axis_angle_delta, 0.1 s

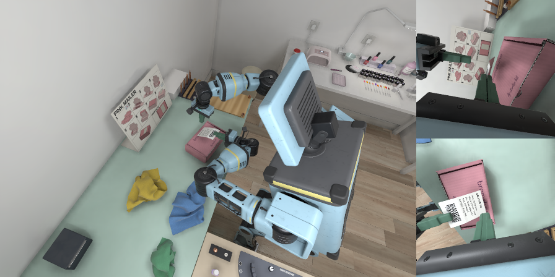R 608 -63 176, -1 -1 -100, 100 1 -1, 0. L 507 -56 138, 97 3 -24, -24 -2 -97, 0. Base. Camera 239 543 1037, 26 -50 -82, -83 -56 8

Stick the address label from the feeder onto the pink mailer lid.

right position: -0.2 -0.1 -0.6
left position: 0.1 -0.3 -0.4; rotation: -0.03 0.03 -1.00 0.3; gripper: 0.0
base: 0.0 0.0 0.0
